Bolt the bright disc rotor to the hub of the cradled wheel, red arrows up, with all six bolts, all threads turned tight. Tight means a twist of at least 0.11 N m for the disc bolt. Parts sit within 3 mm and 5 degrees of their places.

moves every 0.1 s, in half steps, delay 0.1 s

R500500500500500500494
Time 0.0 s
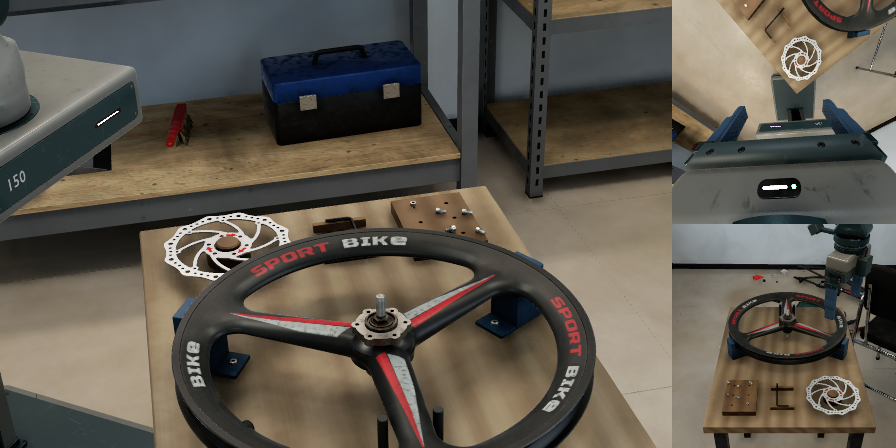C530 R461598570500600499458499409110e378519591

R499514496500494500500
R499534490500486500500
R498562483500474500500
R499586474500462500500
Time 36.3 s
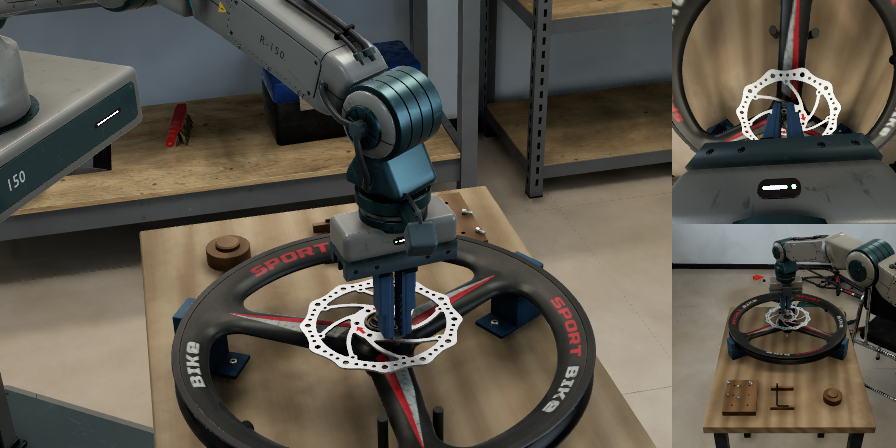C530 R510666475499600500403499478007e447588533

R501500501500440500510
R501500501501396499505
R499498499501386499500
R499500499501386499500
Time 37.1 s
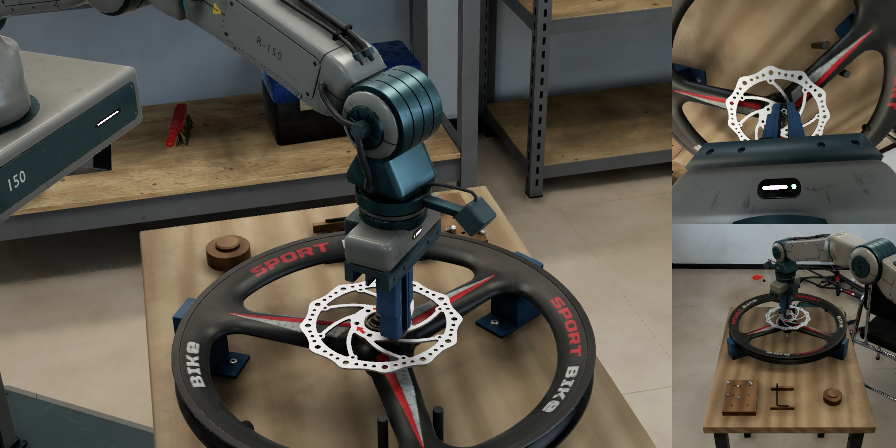C530 R510666475499600500447499415008e445587531

R501500501500614500500
R501500501500614500500
R501500501499598501497
R501500501500522500500
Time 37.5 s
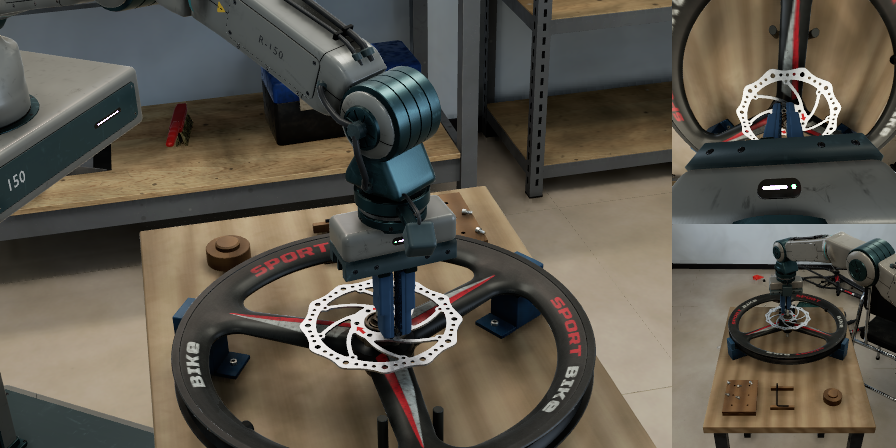C530 R510666475500600500403500478006e447588533

R501500501500438500506
R501500501501394499500
R500500500500386500500
R499500499500386500500
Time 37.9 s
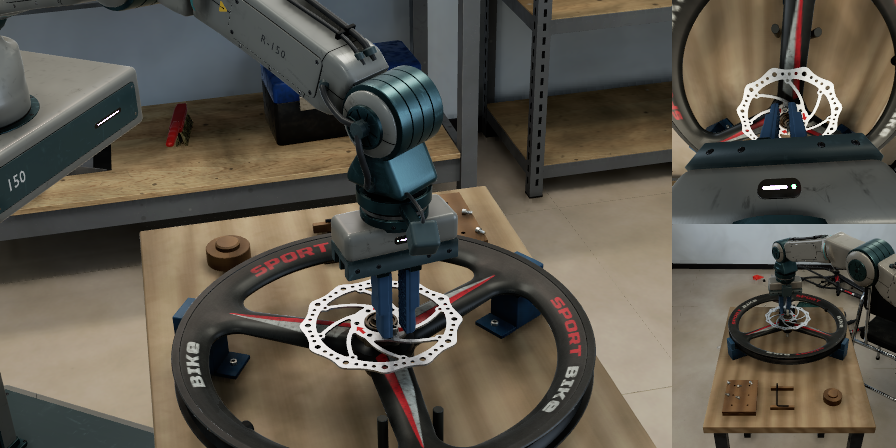C530 R510666475499600500410499457012e447588532

R500500500500402500497
R499500499500478500500
R500500500500562500489
R501500501500606500500
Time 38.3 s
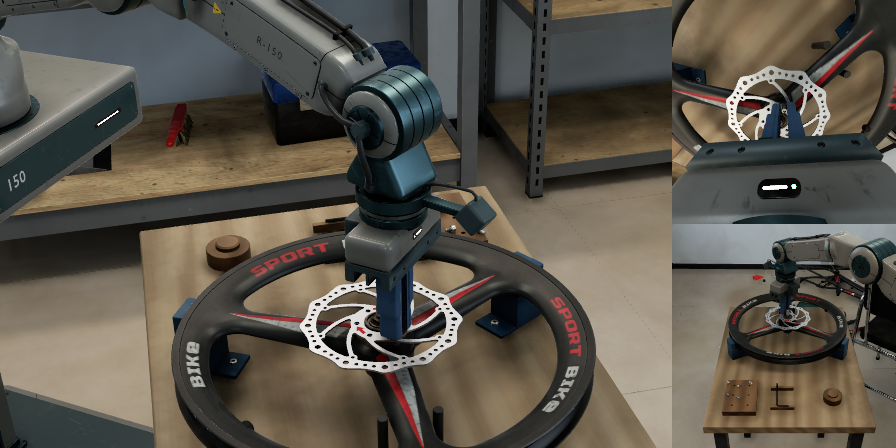C530 R510666475499600499447499415009e445587531

R501500501500614500500
R501500501500612500500
R501500501500598500497
R501500501500522500500
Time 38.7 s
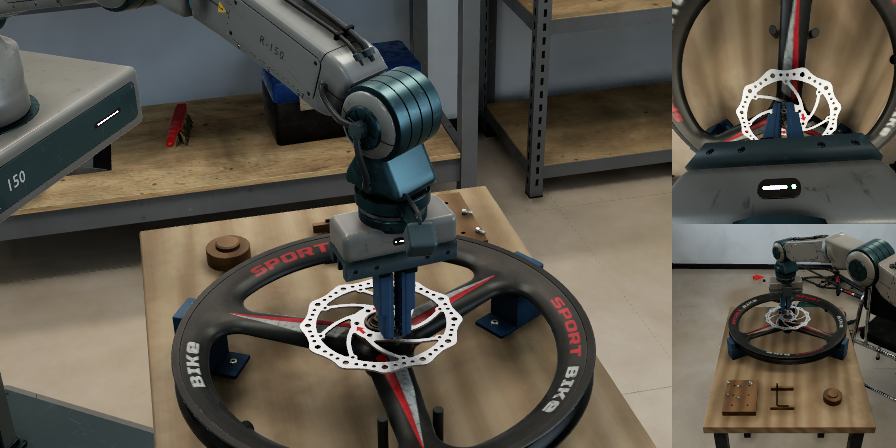C530 R510666475499600500403499477006e447588533

R501500501500438500506
R501500501501394499500e496498496
R499498499501386499500
R499498499500386500500
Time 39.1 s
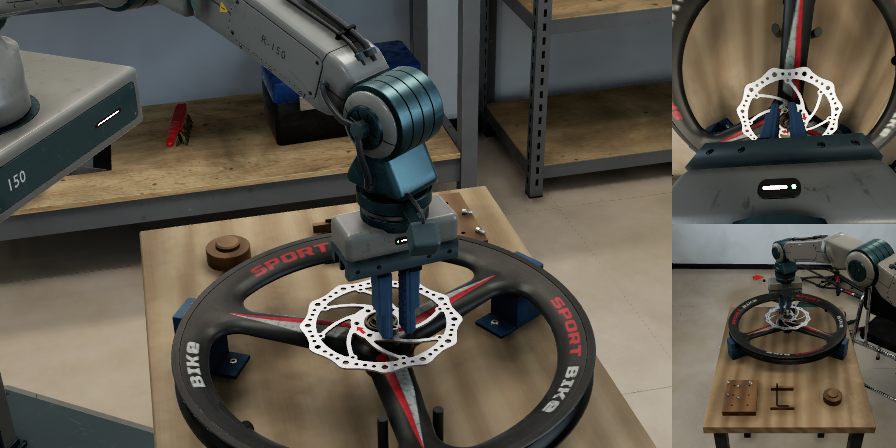C530 R510666475499600500410499457012e447588533

R500500500500402500497
R500500500500478500500
R500500500500562500490
R500500500500606500500
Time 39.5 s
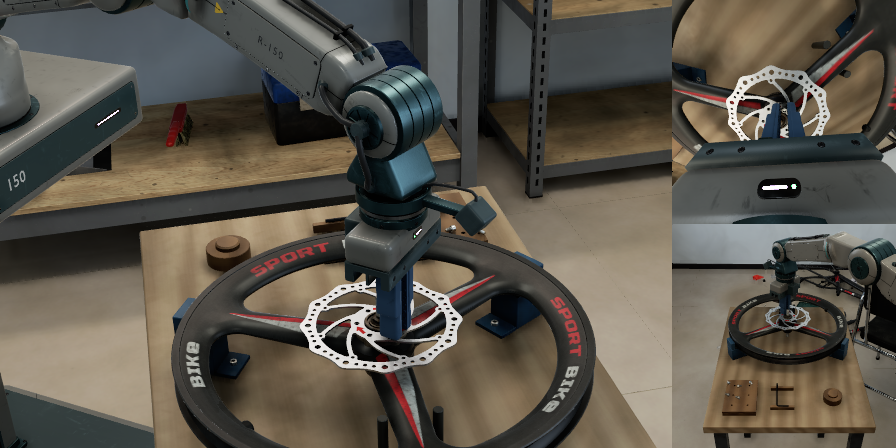C530 R510666475499600500447499415009e446587531

R501500501500614500500
R501500501500614500500
R501500501500598500497
R501500501500522500500
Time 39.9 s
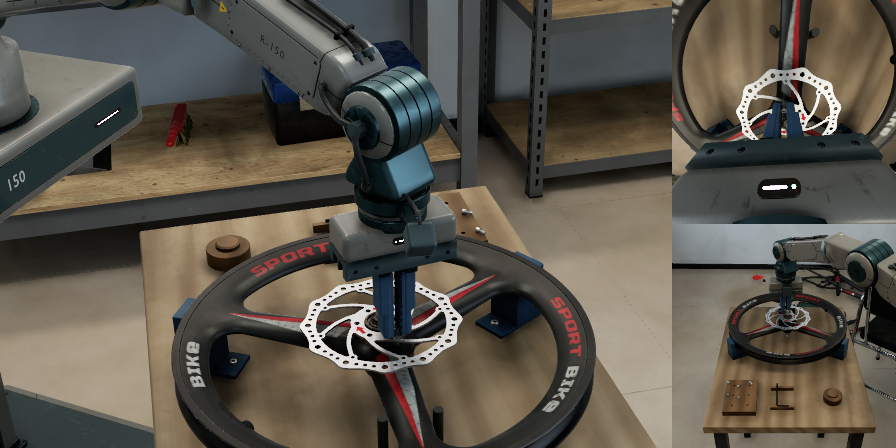C530 R510666475499600500402499478007e448588533

R501500501500438500506
R501500501500394500500
R499500499500386500500
R499500499500386500500
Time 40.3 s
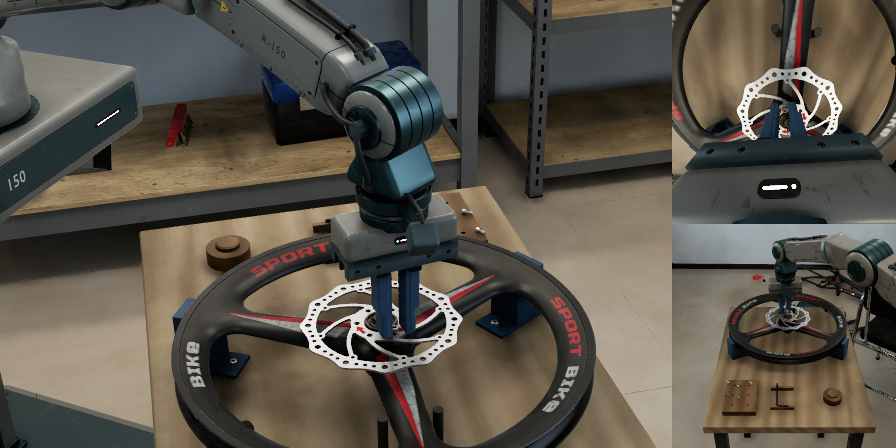C530 R510666476499600500410499457013e447588533

R500500500500394500500
R500498500500432500500
hold
R500500500500496500500
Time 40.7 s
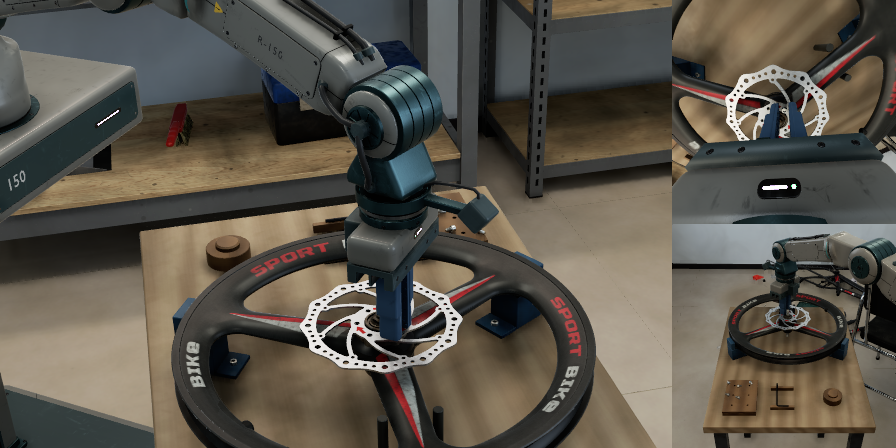C530 R510666475499600499459499409013e446587531

hold
R500500500500508500496
R500500500500546500500
R500500500500588500487
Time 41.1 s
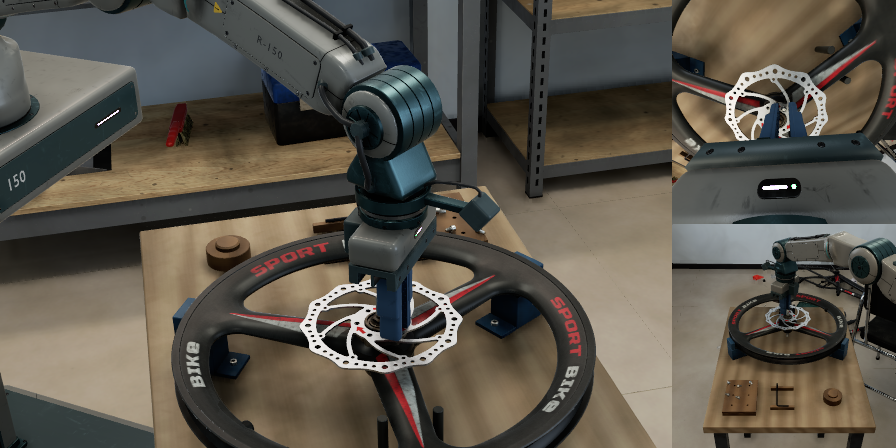C530 R510666475499600499459499409013e446587531

R500500500500610500500
R501500501500612500500
R501500501500612500500
R501500501500598500509
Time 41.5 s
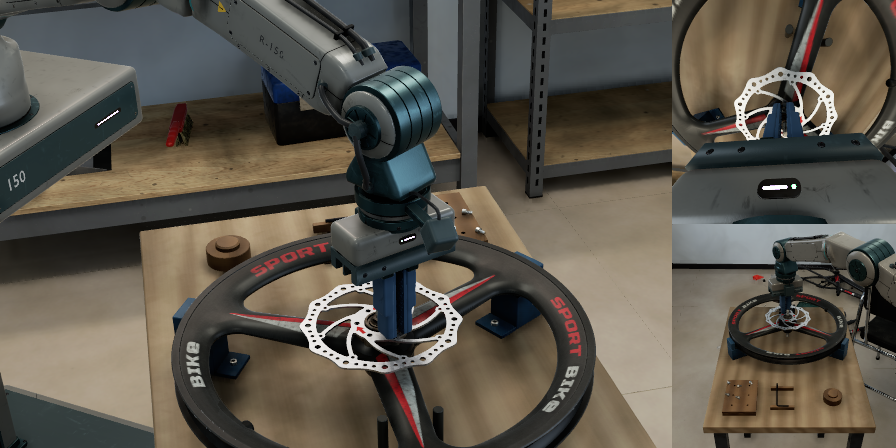C530 R510666475499600500409499458007e447588533

R501500501500522500500
R501500501500440500510
R501500501500396500505
R499500499500386500500
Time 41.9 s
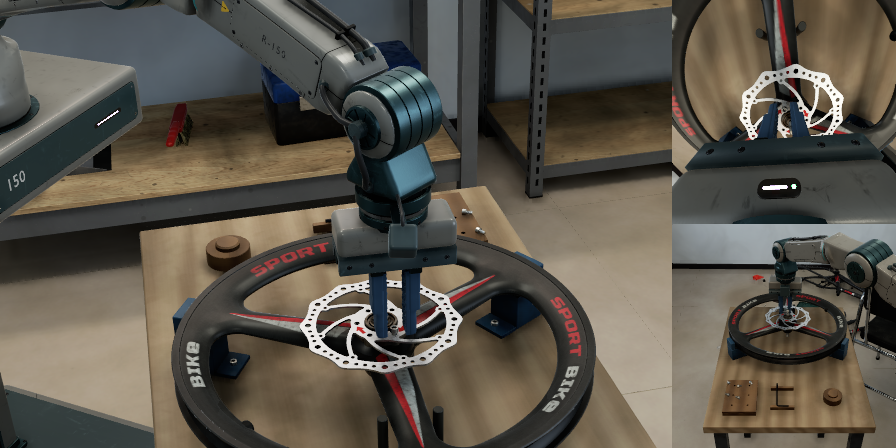C530 R510666475499600500403499476017e448588533

R499500499501386499500
R500500500501402499497
R500500500500478500500
R500500500500560500491
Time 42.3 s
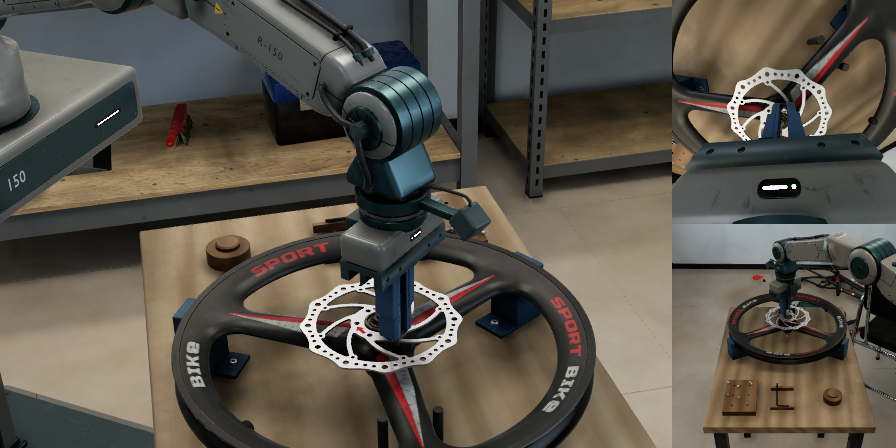C530 R510666475500600500448500414009e446587531

R501500501500604500500
R501500501500614500500
R501500501499614501500
R501500501499598501497
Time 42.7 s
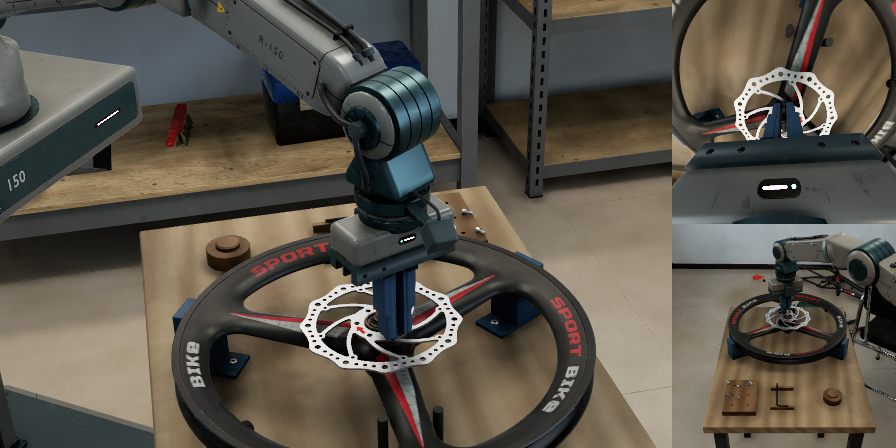C530 R510666475500600500409500458007e447588533

R501500501500522500500
R503500500501440499505
R503500500501394499500
R499500499500386500500
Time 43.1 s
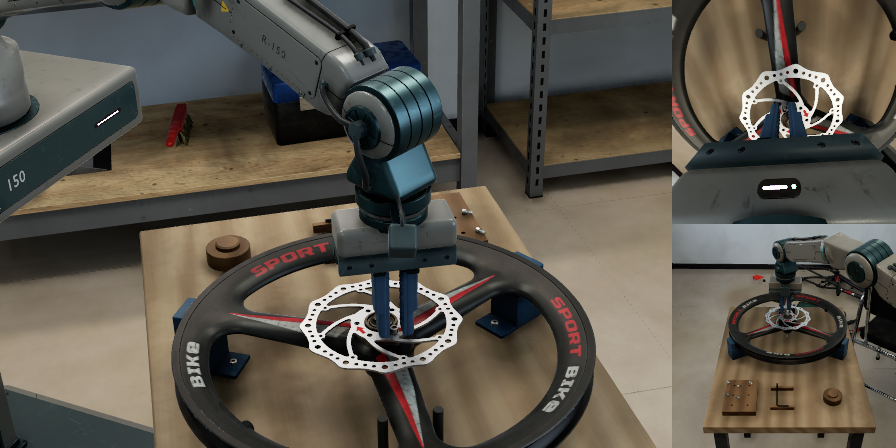C530 R510666475499600500403499477012e448588533

R499498499500386500500
R500498500500402500497
R500500500500478500500
R500500500500560500492
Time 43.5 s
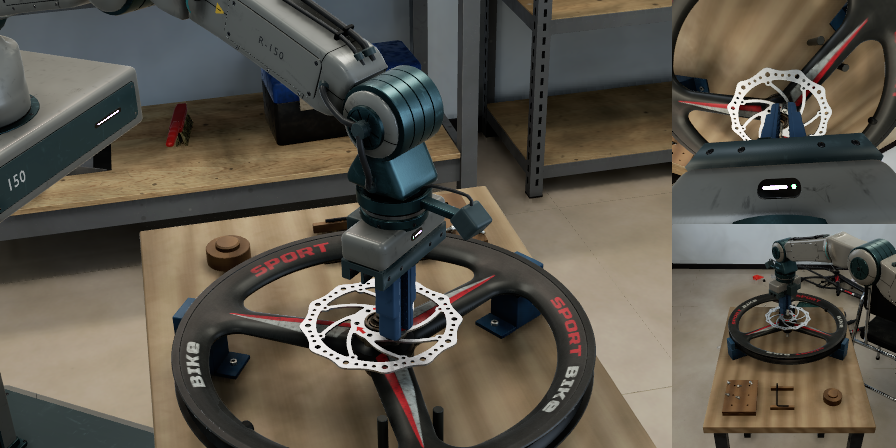C530 R510666475499600500448499414008e446588531

R499500501500604500500
R500500503500614500500
R501500501500614500500
R501500501500598500509
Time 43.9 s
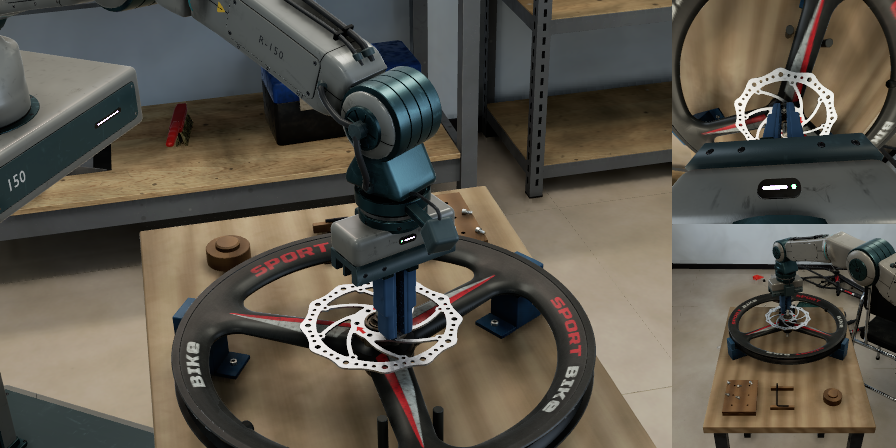C530 R510666475500600500409500458007e447588532

R501500501500522500500
R501500501500440500510
R501500501500396500505
R500500500500386500500
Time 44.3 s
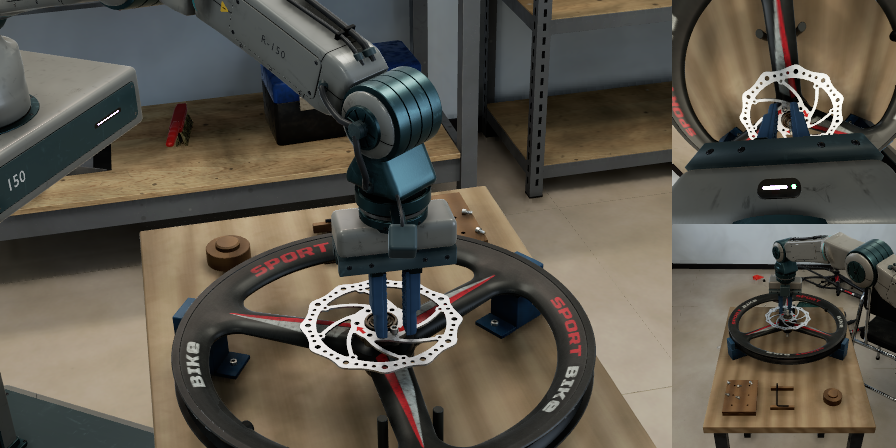C530 R510666475499600500403499476017e447588533

R500500500500386500500
R500500500500400500496
R499500499500478500500
R500500500500562500495
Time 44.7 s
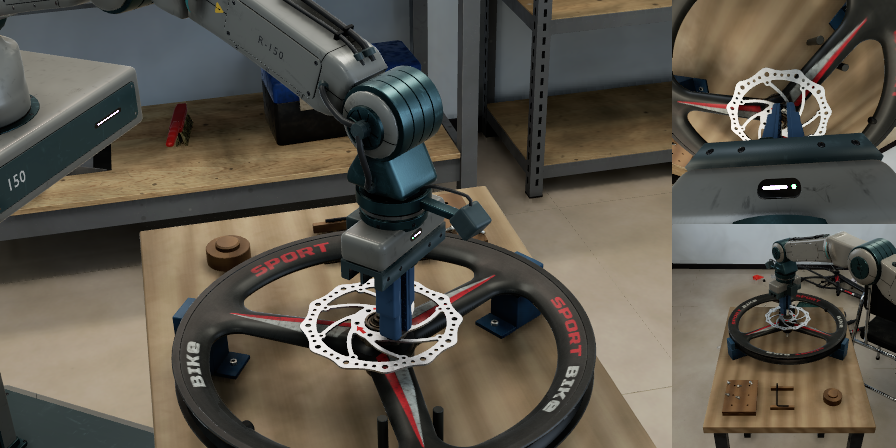C530 R510666475499600499449499414008e446587531

R500500500500604500500
R500500500500612500500
R501500501500614500500
R501500501500600500509
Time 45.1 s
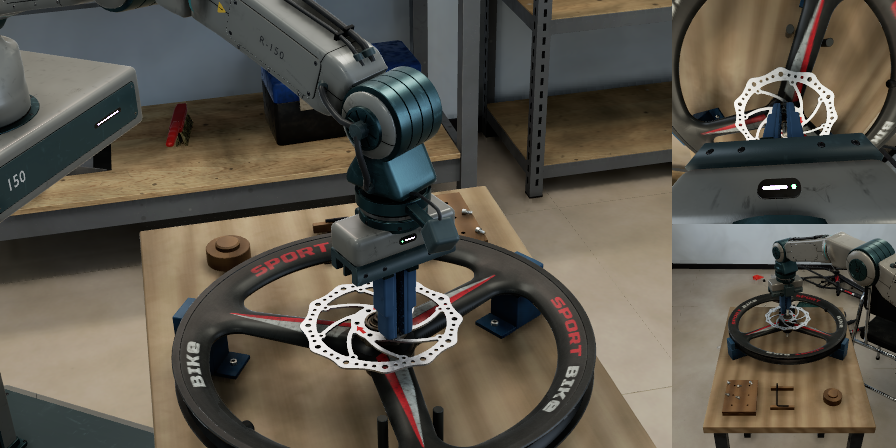C530 R510666475499600500409499458007e447588532

R501500501500522500500
R501500501500438500510
R501500501500394500505
R499498499500386500500
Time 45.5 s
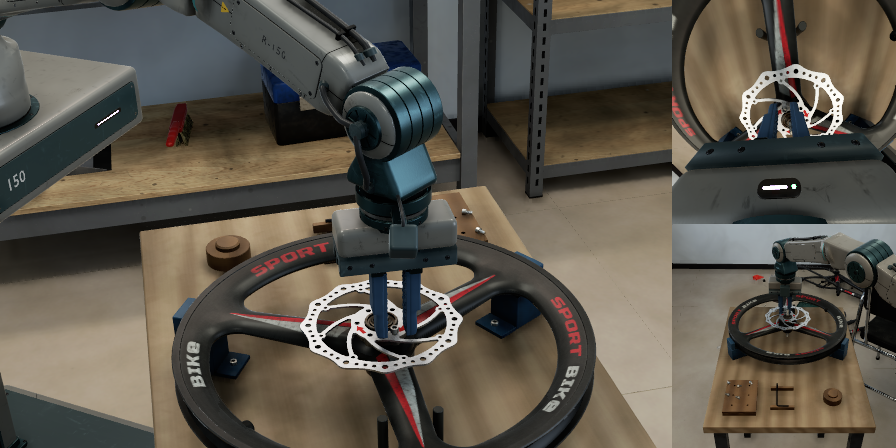C530 R510666475499600500403499476017e448588533

R499498499501386499500
R500500500501402499497
R500500500500478500500
R500500500500562500491
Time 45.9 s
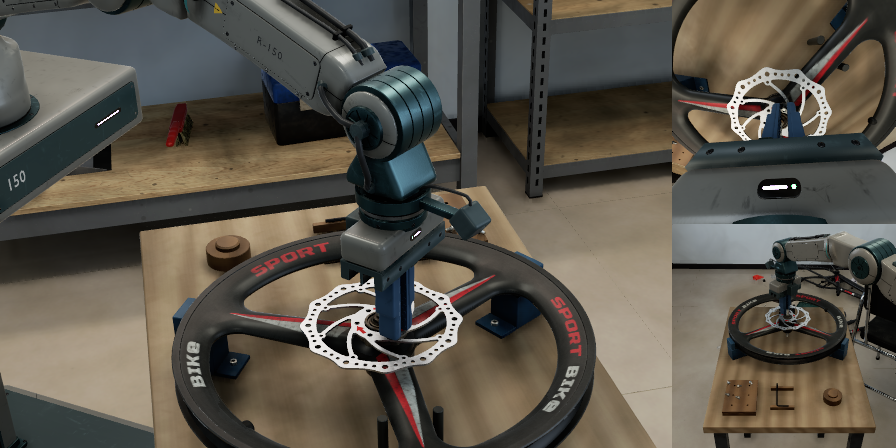C530 R510666475500600500449500414009e445587531

R500500500500606500500
R500500500500614500500
R501500501499614501500
R501500501499598501497
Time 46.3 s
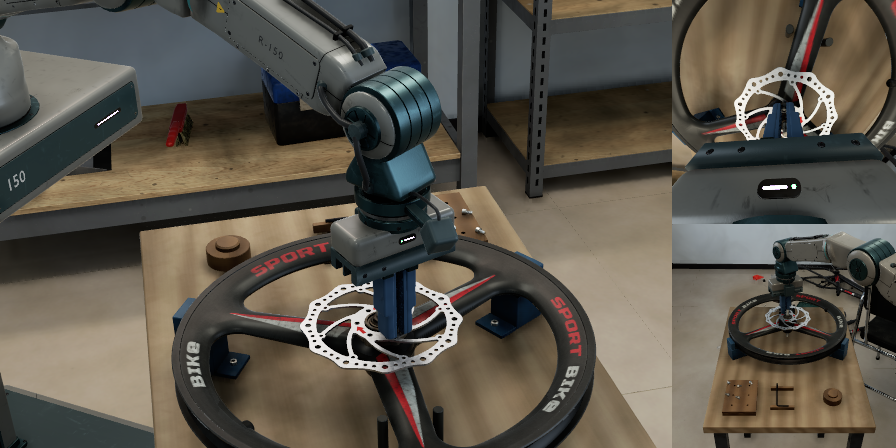C530 R510666475500600500409500458006e447588532

R501500501500522500500
R501500501501438499506
R501500501501394499500
R499500499500386500500
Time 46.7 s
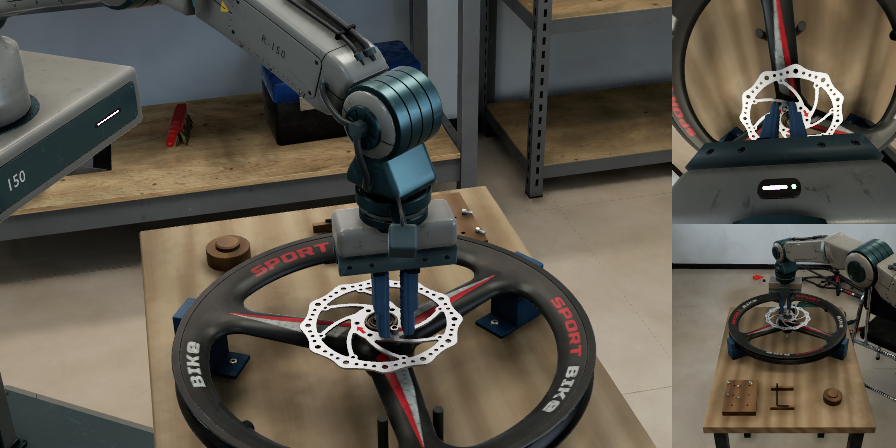C530 R510666475499600500403499476012e447588533

R499500499500386500500
R500500500500394500500
R500498500500432500500
R500500500500474500500
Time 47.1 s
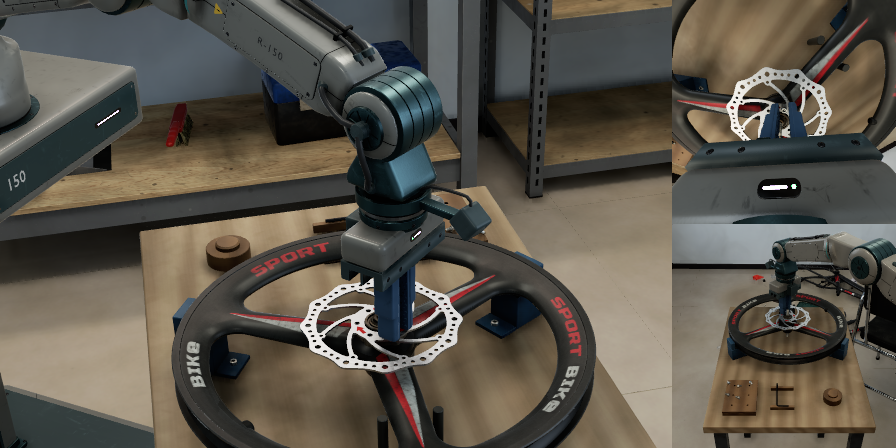C530 R510666475499600500450499413012e445587531

R500500500
hold
hold
hold
R499500499500508500496
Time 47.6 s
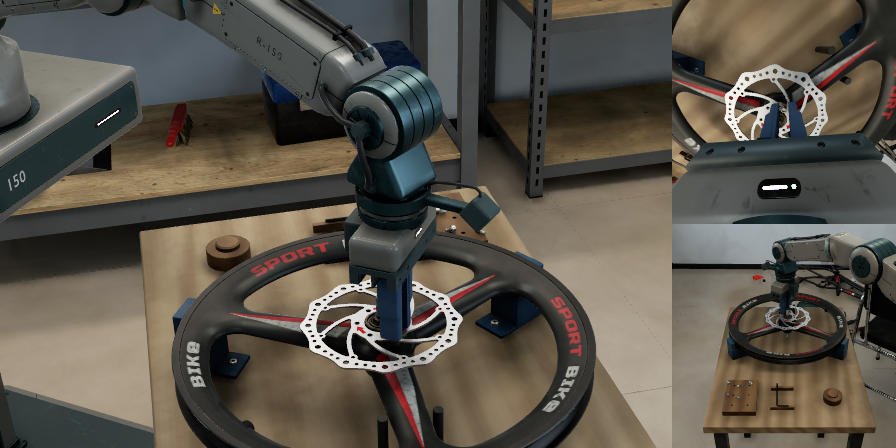C530 R510666475499600500460499408012e445587530

R499500499500546500500
R499500499500588500492
R499500499500610500500
R501500499500612500500
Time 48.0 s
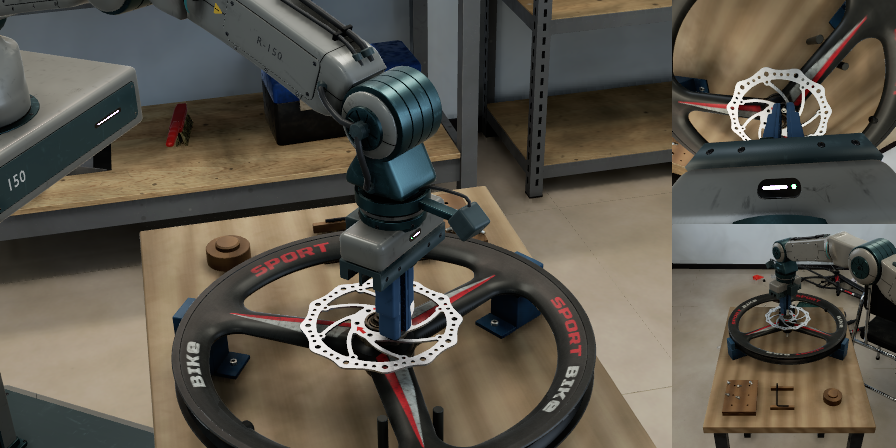C530 R510666475499600500433500425007e446588531

R501500499499614501500
R501500499499598501497
R501500499499522499500
R501500499499438499506
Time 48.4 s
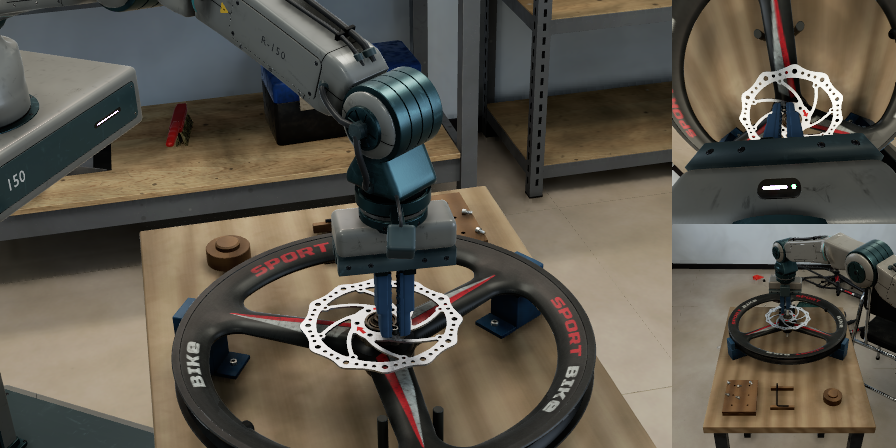C530 R510666475499600500400499494006e448588533

R501500499500396500500
R500500500500386500500
R500500500501386499500
R500498500500402500497
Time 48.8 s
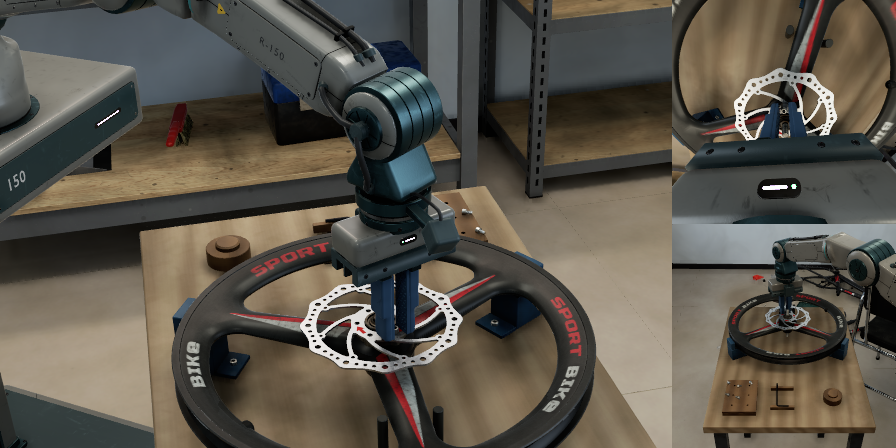C530 R510666475499600500420499440012e446588532

R500500500500478500500
R499500501500560500490
R500500500500604500500
R500500500500614500500
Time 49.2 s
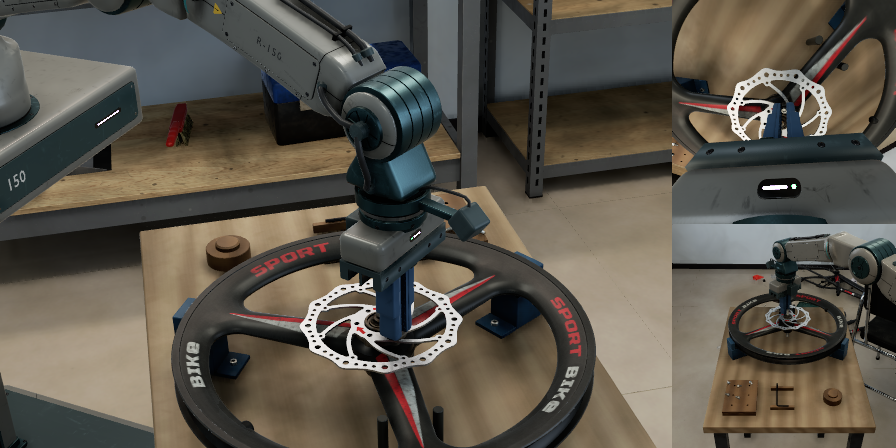C530 R510666475500600500434500425007e446587531

R500500500500614500500
R500500500500598500497
R501500501500522500500
R501500501500440500506
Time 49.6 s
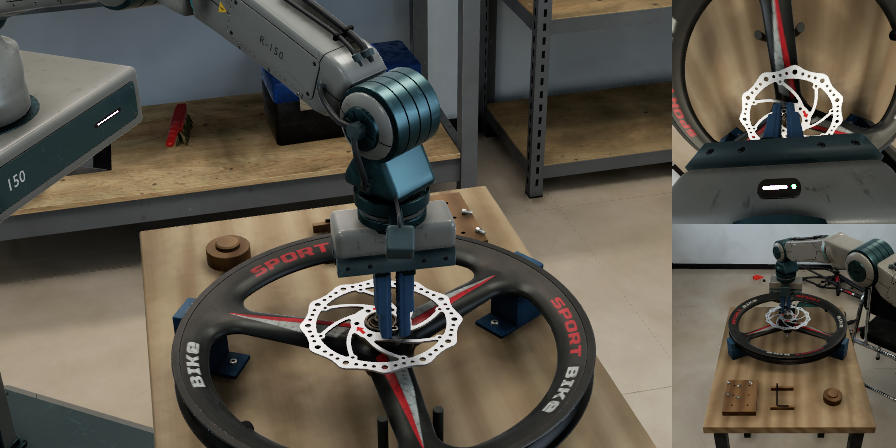C530 R510666475500600500400500494006e447588533

R501500501500396500500
R499500499500386500500
R499500499500386500500
R499500499500402500497
